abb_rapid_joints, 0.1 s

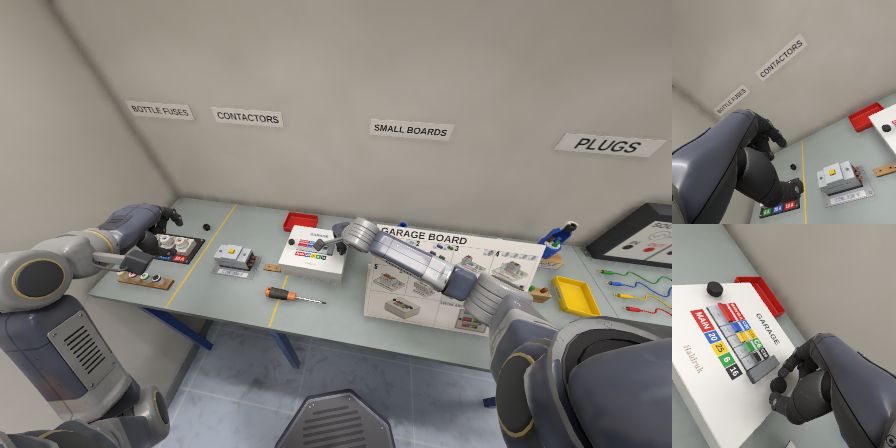R joints 35 49 -85 85 21 -62 46, 563 -94 98, 4 0 -100, 99 14 4, 11, tips 15 29 124, 17 66 125, 6 45 63, -10 43 56, -22 41 51. L joints 50 31 -24 126 39 -94 -6, 467 283 347, 38 -6 -92, -91 14 -39, 32, tips 15 -15 125, 15 -78 126, 7 -44 74, -10 -40 66, -22 -39 59. Torso joints 684. Base. Camera 112 -12 724, 66 -10 -74, -15 -99 0
T_ROB_R: MoveAbsJ [35.4,48.5,-84.5,85.2,20.9,-61.6,46.2], vmax, fine, tool0;
T_ROB_R: g_MoveTo 11.1;
T_ROB_R: Set_thumb [15.5,29.3,123.8];
T_ROB_R: Set_index [16.8,65.5,125.4];
T_ROB_R: Set_middle [6.1,45.2,62.8];
T_ROB_R: Set_ring [-10.0,43.3,55.7];
T_ROB_R: Set_little [-21.9,41.5,50.8];
T_ROB_L: MoveAbsJ [50.5,31.4,-23.5,126.4,39.4,-93.8,-6.3], vmax, fine, tool0;
T_ROB_L: g_MoveTo 31.6;
T_ROB_L: Set_thumb [15.4,-14.5,124.5];
T_ROB_L: Set_index [15.1,-78.3,125.7];
T_ROB_L: Set_middle [6.6,-43.9,74.4];
T_ROB_L: Set_ring [-9.8,-40.4,66.0];
T_ROB_L: Set_little [-21.6,-39.4,59.3];
Set_torso [684.1];
Set_base [0.0,0.0,0.0];

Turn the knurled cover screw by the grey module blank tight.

T_ROB_R: MoveAbsJ [35.5,48.8,-84.6,84.9,22.1,-60.9,44.6], vmax, fine, tool0;
T_ROB_R: g_MoveTo 10.4;
T_ROB_R: Set_thumb [14.9,30.1,123.7];
T_ROB_R: Set_index [16.6,64.2,125.2];
T_ROB_R: Set_middle [6.1,45.3,62.8];
T_ROB_R: Set_ring [-10.3,42.7,55.8];
T_ROB_R: Set_little [-21.3,41.0,51.2];
T_ROB_L: g_MoveTo 31.2;
T_ROB_L: Set_thumb [15.3,-14.7,124.5];
T_ROB_L: Set_index [15.0,-78.5,125.7];
T_ROB_L: Set_middle [6.6,-43.9,74.5];
T_ROB_L: Set_ring [-9.8,-40.4,66.2];
T_ROB_L: Set_little [-20.8,-39.5,59.5];
Set_base [-0.1,-0.1,0.0];
